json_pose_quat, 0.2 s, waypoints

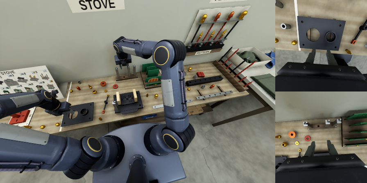R 606 -20 239, 25 0 -97, 0 -100 0, 41. L 341 409 140, 0 -1 -100, 0 -100 1, 38. Base. Camera 41 -13 756, 52 -11 -85, -20 -98 0
{"right": {"position": [0.606, -0.020, 0.239], "rotation": [0.001, 0.992, 0.003, 0.124], "gripper": 0.041}, "left": {"position": [0.341, 0.409, 0.140], "rotation": [0.004, 1.000, -0.001, 0.002], "gripper": 0.038}, "base": [0.000, 0.000, 0.000]}

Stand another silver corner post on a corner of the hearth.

{"right": {"position": [0.689, -0.057, 0.216], "rotation": [-0.003, 0.992, 0.002, 0.126]}, "left": {"rotation": [0.004, 1.000, 0.000, -0.006]}}
